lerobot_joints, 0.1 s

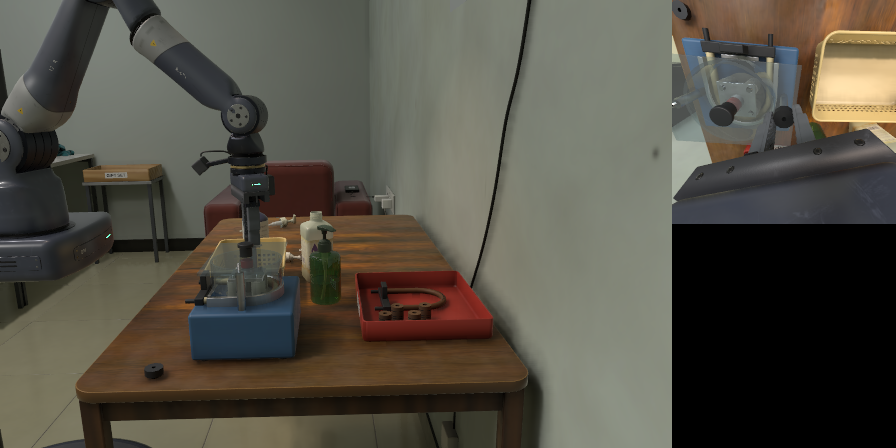R joints 10 43 88 0 49 149, 514 -82 169, 0 0 -100, -35 94 0, 26. Torso joints 537. Base. Camera 650 -1049 414, 2 97 -23, 100 -3 -2
{"j1.pos": 10.2, "j2.pos": 42.8, "j3.pos": 88.0, "j4.pos": 0.0, "j5.pos": 49.2, "j6.pos": 149.1, "grip.pos": 24, "t1.pos": 537.0, "forward.pos": 0.0, "left.pos": 0.0, "turn_left.pos": 0.0}

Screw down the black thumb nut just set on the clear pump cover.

{"j1.pos": 10.1, "j2.pos": 42.7, "j3.pos": 87.9, "j4.pos": -0.1, "j5.pos": 49.3, "j6.pos": 150.1, "grip.pos": 38, "t1.pos": 537.0, "forward.pos": -0.1, "left.pos": 0.0, "turn_left.pos": 0.0}
